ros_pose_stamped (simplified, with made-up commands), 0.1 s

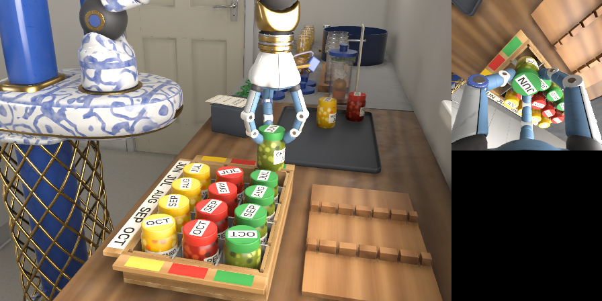R 510 -254 139, -1 0 -100, 31 -95 0, 42, tips 0 -30 146, 25 15 146, -24 14 146. Base. Camera 612 -1012 427, -22 89 -39, 97 24 0
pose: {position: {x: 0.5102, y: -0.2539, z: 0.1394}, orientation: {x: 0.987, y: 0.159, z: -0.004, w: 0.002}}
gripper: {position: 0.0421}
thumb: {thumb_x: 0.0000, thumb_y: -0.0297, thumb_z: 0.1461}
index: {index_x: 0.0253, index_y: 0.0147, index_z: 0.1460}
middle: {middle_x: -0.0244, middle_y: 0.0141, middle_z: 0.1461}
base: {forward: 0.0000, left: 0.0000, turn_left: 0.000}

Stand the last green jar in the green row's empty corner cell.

pose: {position: {x: 0.5102, y: -0.2537, z: 0.1311}, orientation: {x: 0.987, y: 0.159, z: -0.004, w: -0.003}}
gripper: {position: 0.0275}
thumb: {thumb_x: 0.0000, thumb_y: -0.0132, thumb_z: 0.1406}
index: {index_x: 0.0060, index_y: 0.0035, index_z: 0.1377}
middle: {middle_x: -0.0061, middle_y: 0.0016, middle_z: 0.1370}
base: {forward: 0.0000, left: -0.0001, turn_left: 0.000}
